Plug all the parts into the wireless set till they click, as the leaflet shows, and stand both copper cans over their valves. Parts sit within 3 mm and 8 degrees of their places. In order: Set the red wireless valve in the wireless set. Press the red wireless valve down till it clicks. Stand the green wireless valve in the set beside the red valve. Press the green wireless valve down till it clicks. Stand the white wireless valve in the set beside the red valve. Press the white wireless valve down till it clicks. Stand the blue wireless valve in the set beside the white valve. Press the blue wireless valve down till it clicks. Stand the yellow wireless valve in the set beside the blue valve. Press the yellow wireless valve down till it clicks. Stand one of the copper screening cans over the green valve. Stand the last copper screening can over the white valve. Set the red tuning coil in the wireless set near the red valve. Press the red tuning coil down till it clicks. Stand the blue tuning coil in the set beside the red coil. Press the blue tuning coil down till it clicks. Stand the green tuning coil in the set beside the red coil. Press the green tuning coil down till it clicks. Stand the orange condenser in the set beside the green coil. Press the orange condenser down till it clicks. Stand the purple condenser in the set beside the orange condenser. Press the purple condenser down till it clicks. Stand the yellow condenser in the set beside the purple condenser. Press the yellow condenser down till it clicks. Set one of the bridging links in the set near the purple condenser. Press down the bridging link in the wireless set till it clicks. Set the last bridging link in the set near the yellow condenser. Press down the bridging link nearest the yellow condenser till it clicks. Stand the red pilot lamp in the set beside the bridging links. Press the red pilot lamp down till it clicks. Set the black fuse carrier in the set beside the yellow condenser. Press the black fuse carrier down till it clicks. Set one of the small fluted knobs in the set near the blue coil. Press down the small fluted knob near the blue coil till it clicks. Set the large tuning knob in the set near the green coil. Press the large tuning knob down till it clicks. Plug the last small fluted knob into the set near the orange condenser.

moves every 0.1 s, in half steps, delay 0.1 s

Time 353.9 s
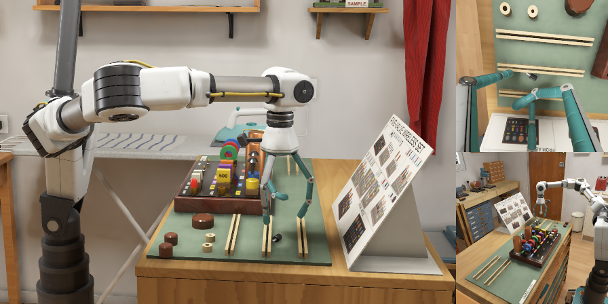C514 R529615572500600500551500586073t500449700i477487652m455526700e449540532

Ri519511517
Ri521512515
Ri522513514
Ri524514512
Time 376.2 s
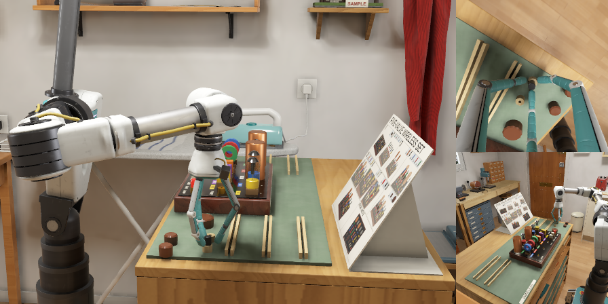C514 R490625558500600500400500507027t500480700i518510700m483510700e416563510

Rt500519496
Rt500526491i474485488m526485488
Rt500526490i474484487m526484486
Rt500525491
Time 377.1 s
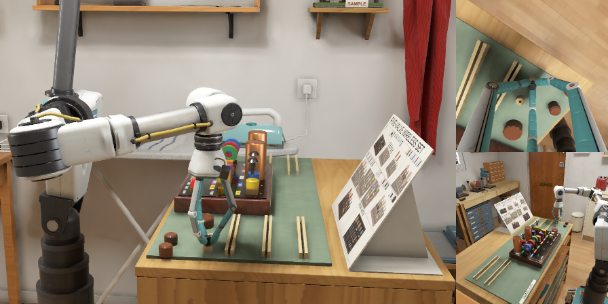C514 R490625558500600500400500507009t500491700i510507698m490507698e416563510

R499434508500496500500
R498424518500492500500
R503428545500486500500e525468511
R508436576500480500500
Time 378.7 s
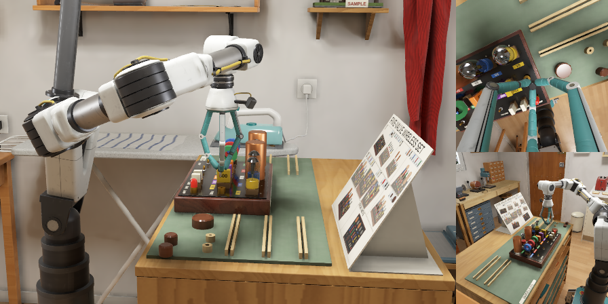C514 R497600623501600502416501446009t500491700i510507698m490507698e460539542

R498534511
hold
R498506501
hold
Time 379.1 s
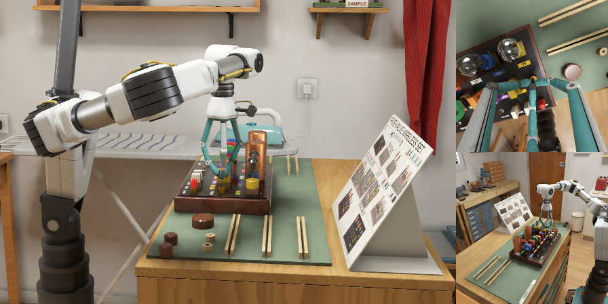C514 R497606626501600502418502443009t500491700i510507698m490507698e462542543

hold
hold
R497500502502500496500
R494502502506500488500
R493504500508500487500
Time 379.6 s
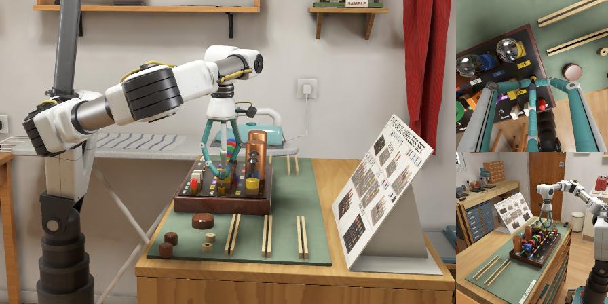C514 R497606626501600503418503443009t500491700i510507698m490507698e462542543

R494504499
R497506502
R500506503
R498508504
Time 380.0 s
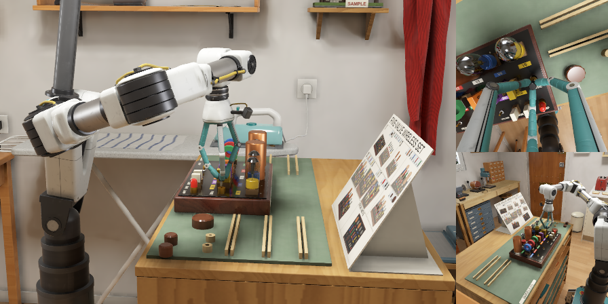C514 R497607626507600506418509443009t500491700i510507698m490507698e460543540

R497506502499500498500
R497508502
R498506501
R498508501
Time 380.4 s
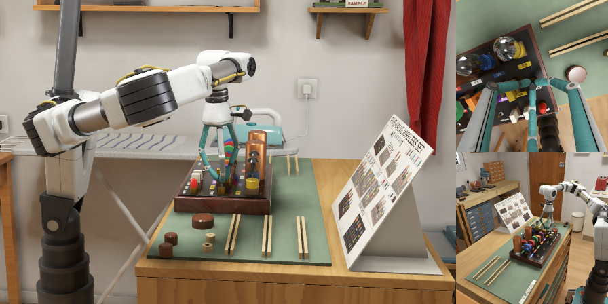C514 R497609626507600506418509443009t500491700i510507698m490507698e460544540

R498508501
R500510503
R500510503
R500512503
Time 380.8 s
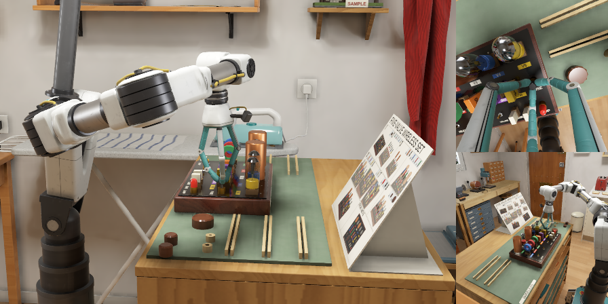C514 R497610626508600506418510443009t500491700i510507698m490507698e460544539

R498514501
R497516502
R497512502
R497514502
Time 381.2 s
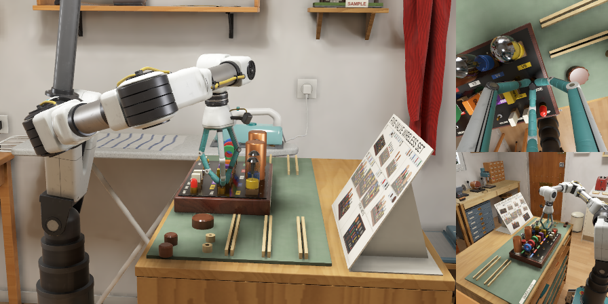C514 R497611626508600506418510443009t500491700i510506698m490507698e460545539

R498516501
R498498501500500500500
hold
hold
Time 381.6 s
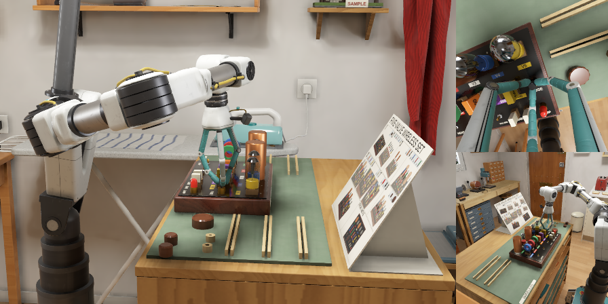C514 R497611626508599506418510443009t500491701i510506698m490507698e460545539

hold
hold
hold
Rt500502498i498499498m502498498
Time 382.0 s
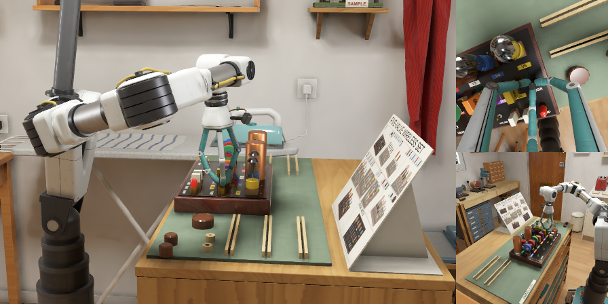C514 R497611626508599506418510443009t500491701i510506698m490507698e460545539

Rt500486498i512507500m488507500
Rt500489496i517509499m484509499
Rt500487497i517510500m482510500
Rt500494501i502501501m497501501
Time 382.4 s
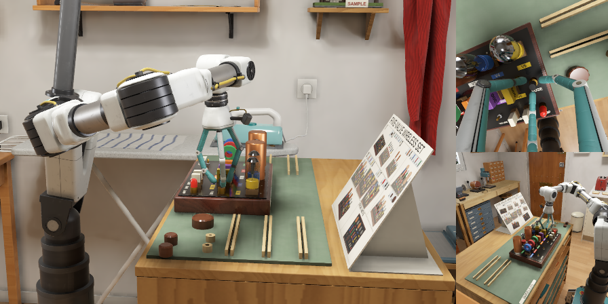C514 R497611626508600506418510443035t500480697i523513697m478514697e460545539

Rt500499503i493496502m506496502
Rt500503503i491495502m509494502
Rt500505501i494497501m506496501
hold
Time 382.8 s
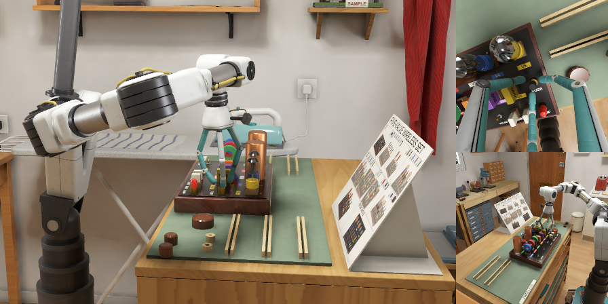C514 R497611626508600506418510443031t500478700i519511699m481512699e460545539

Rm501499500
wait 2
R498492501
R498486501498500501500
R500478503493500510500
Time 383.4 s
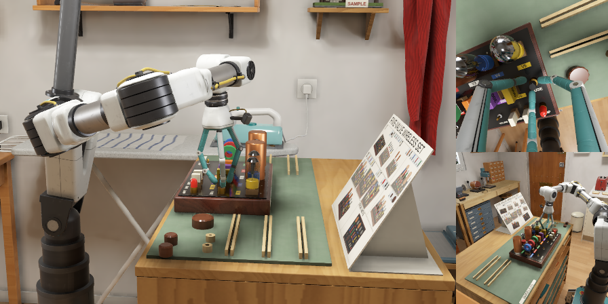C514 R497611626508600506418510443027t500480700i517510699m483510699e460545539

R499474506487500517500
R499474506489500515500
R498478504
R497484502
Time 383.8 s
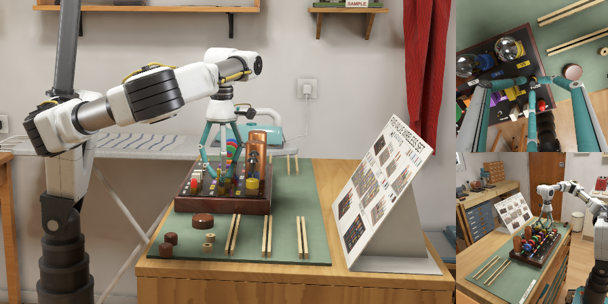C514 R497607626500600501418501443027t500480700i517510699m483510699e463543543

R496490501498500501500
hold
hold
hold
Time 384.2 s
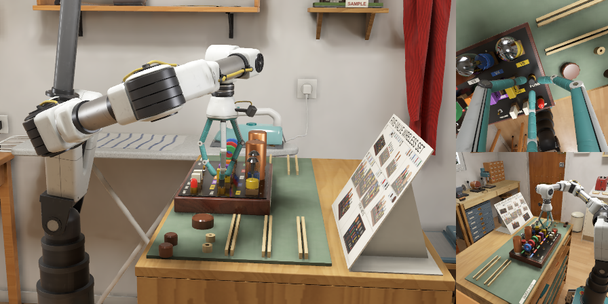C514 R497606625499600500418500443027t500480700i517510699m483510699e463542544

Rt500514499i488493500m512493500
hold
R500498503
hold
hold
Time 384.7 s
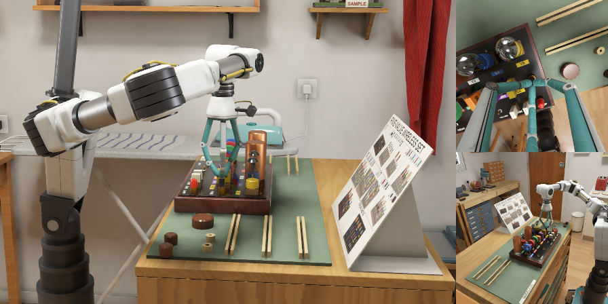C514 R497606625499600500418500443001t500493699i506504700m494504699e463542544

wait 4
R498502501
R498506501
R498514501
R497518502
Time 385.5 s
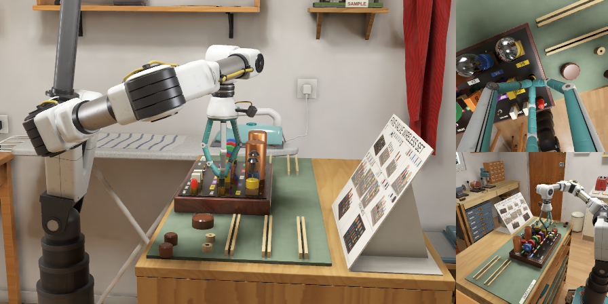C514 R497606625499600500418500443001t500493699i506504700m494504700e463542544

R497520502
R500524503m500499501
R501526502t500500501i497498500m501499502
R502528499t500501501i496497499
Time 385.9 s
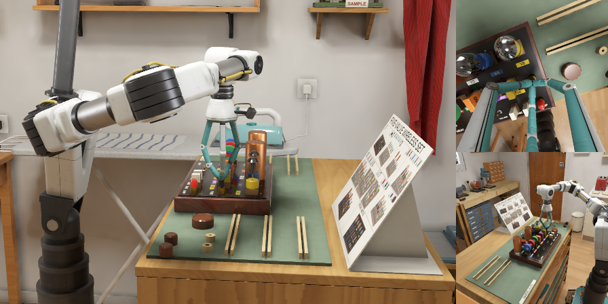C514 R496607626500600501418500443002t500493699i507504700m494504699e463543544

R500530500i495496499m501498503
R500532500t500502501i493496499
R500536500i491495498m501497504
R500540500
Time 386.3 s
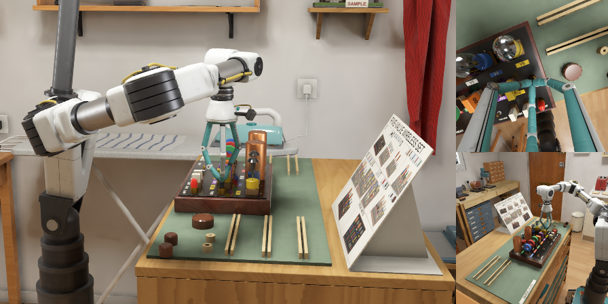C514 R497608626500600501418501443001t500493700i507504700m495503699e464543544

Rt500501498i498500498m499500500
R501540502t500503497i496500497
R501528502t500504496i495500495m498501499
R500510500t500505498i493499497m498501502
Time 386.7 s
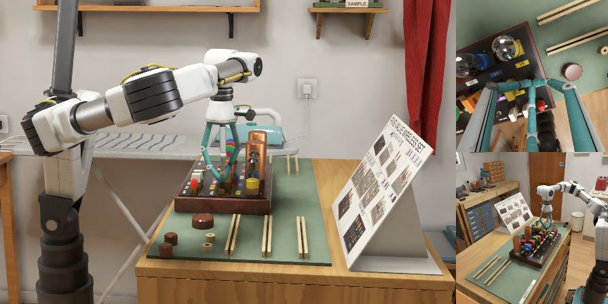C514 R497609626500600501418501443002t500493699i508504699m495503698e464544544

R499492498t500505500i491497498m498500504
R497476500t500505503i489496500m502496505
R496476501
Rt500499500i502499501m502499499e493488497
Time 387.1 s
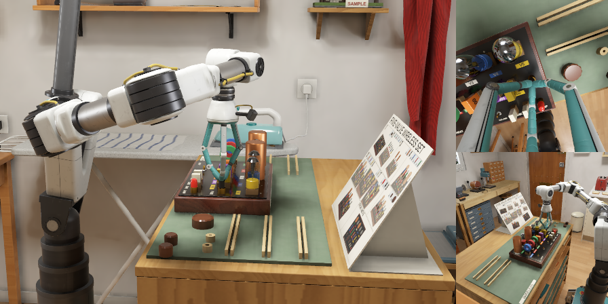C514 R497608625499600500418500443000t500495699i504504699m493504700e464544544

hold
R497494502
Rm501500499
hold
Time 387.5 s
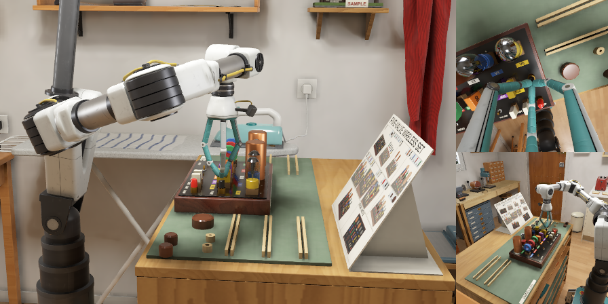C514 R497606625500600500418500443001t500493700i506504700m494503700e463542544

R500488503
R498470504500502500500
R494458492500506500500
R487460475499510498500
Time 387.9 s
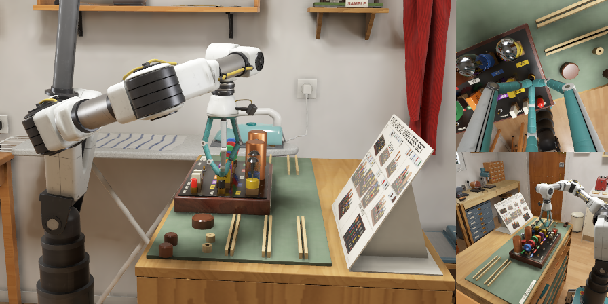C514 R497604625499600500418500443001t500493699i506504700m494503700e463541544

R475470444499518498500
R461486412500526500500
R449500381500536500500
R441510360500544500500e380536389
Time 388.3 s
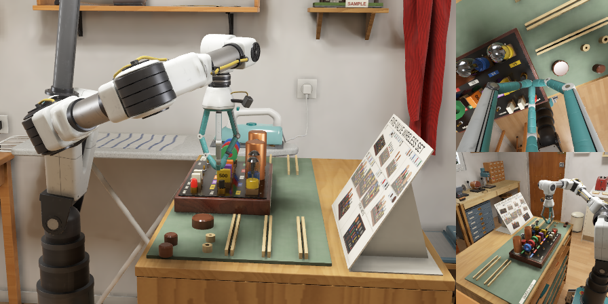C514 R494599618500600500413500450001t500493699i506504700m494503700e457540539

R436518349500552500500
R433524346500556500500
R432526344498558501500
R432530344498558501500
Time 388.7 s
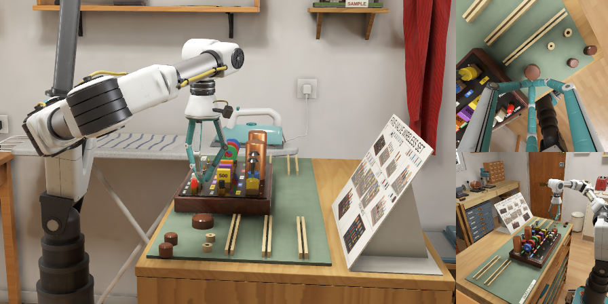C514 R484602594501600501403501475001t500493699i506504700m494503700e437547521

R433532346498556501500
R436534349498552501500
R442534364500544500500
R450536386498534501500
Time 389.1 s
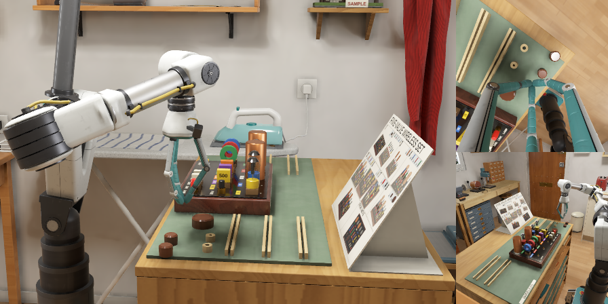C514 R474607569501600501400501507001t500493699i506504700m494503700e412559509

R463540418498524501500
R477544455498514501500
R489540481498508501500
hold
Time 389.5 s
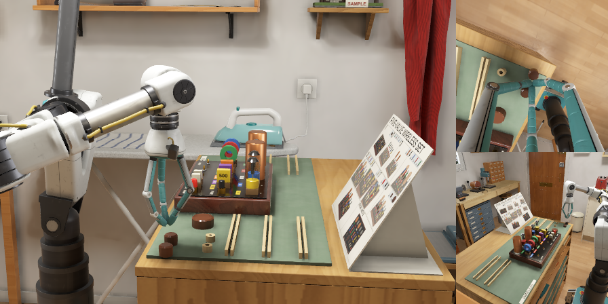C514 R467614553500600501403500523001t500493699i506504700m494503700e396568507

R497512500
R498502501
hold
hold
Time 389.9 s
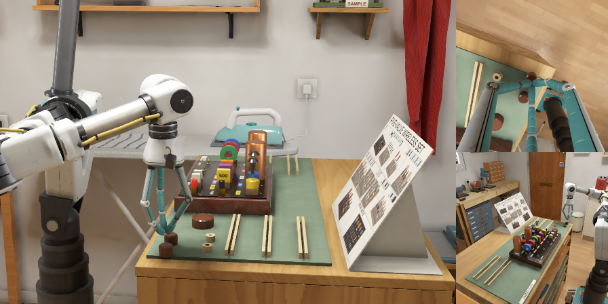C514 R467617552500600501403500524001t500493699i506504700m494503700e395570507

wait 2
Rt500483500i517509500m484510500
hold
Rt500483500m486509500
Ri505503500
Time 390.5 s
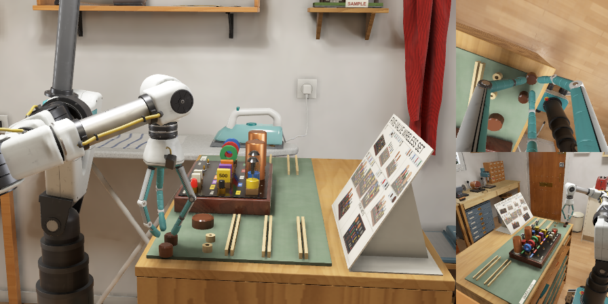C514 R467617552500600501403500524033t500478699i520512700m480512700e395570507

Rm498501500
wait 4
R500504503
R500512503
R501524504
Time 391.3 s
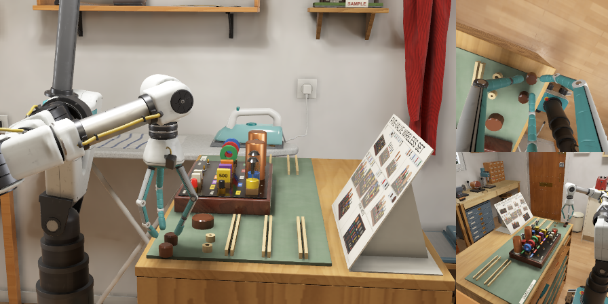C514 R467617552500600501403500524040t500473700i523513700m477514700e395570507

R501534504
R499540506
R498542504498500501500
R497536502
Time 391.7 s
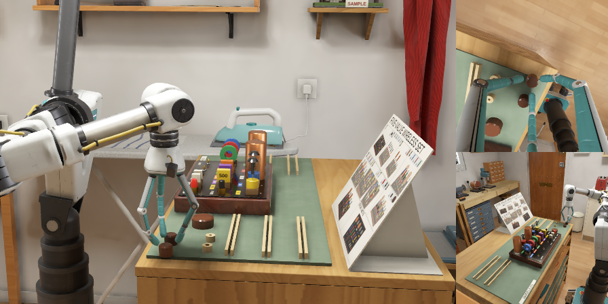C514 R467622552500600501403500524040t500473700i523513700m477514700e394570507

R498528501
hold
R498506504
hold
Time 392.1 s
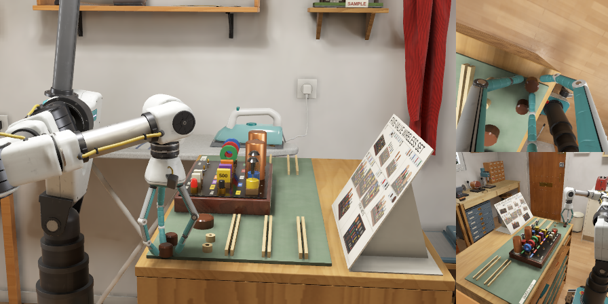C514 R467628552499600500403499524040t500473700i523513700m477514700e393571506

hold
R498498501
hold
Rt500518500i481489498m519489498
hold
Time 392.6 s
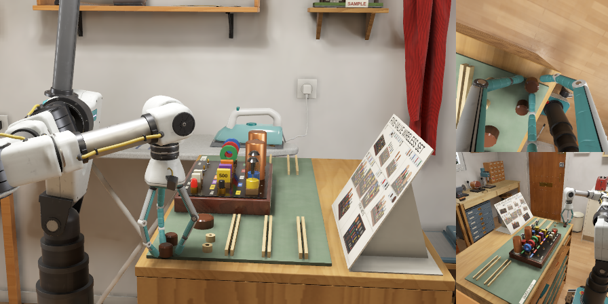C514 R467628552499600500403499524039t500474700i522513700m477513700e393571506

Rt500519499i483491498m517490498
Rt500522496i478488495m521487496
Rt500523494i478487493m521486494
Rt500522494i478486493
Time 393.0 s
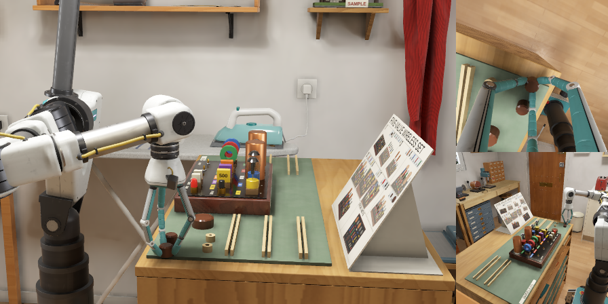C514 R467628552500600500403500524022t500483703i515510702m485510703e393571506

Ri478485492m521485492
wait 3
R497482502
R497460502500498500500
R498422504499492498500
R498392504499488498500
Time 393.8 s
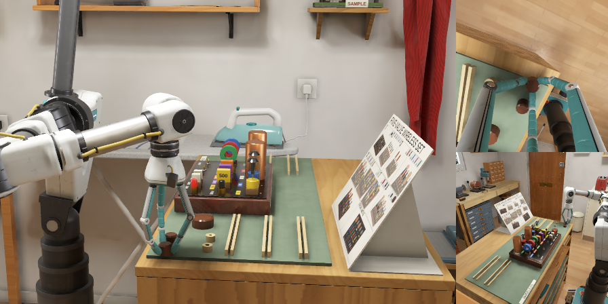C514 R467626552499600500403499524022t500483703i515510703m485510703e394571506

R499374506499484498500
R499372513500482500500
R501388536500480500500
R505410565500480500500
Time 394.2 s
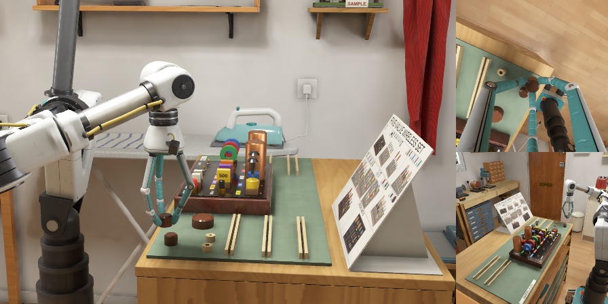C514 R467608552501600500401501517022t500484703i515510703m485510703e398567507

R512434605498476501500e574434518
R515450634498474501500e591422528
R516464656498470501500e605416540
R516474666500468500500e613422551
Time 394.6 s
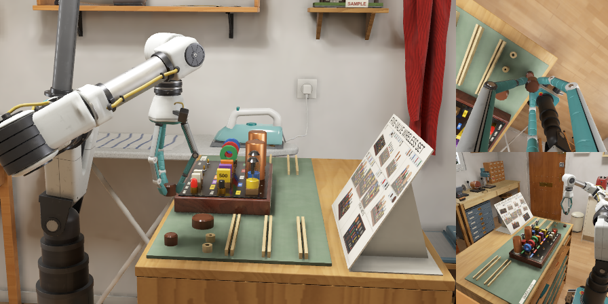C514 R469596566500600500400500504022t500484703i515510703m485510703e411557509

R516482669500466500500e617428559
R517486670501466502500e620432571
R515488672503464500500e621436585
R517492670502464499500e620442598
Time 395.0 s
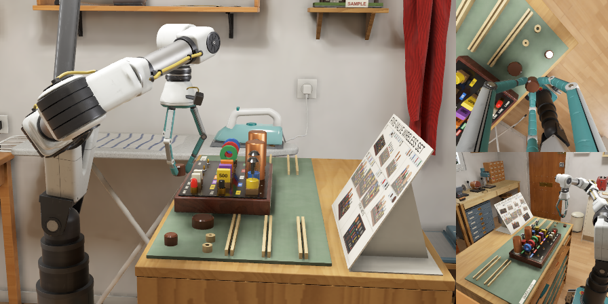C514 R472592592500600499401500485022t500484703i515510703m485510703e432544520

R517494670502462499500e617450608
R517496670502462499500e611456617
R517498670503462500500e604462627
R517498670500464500500e597466635
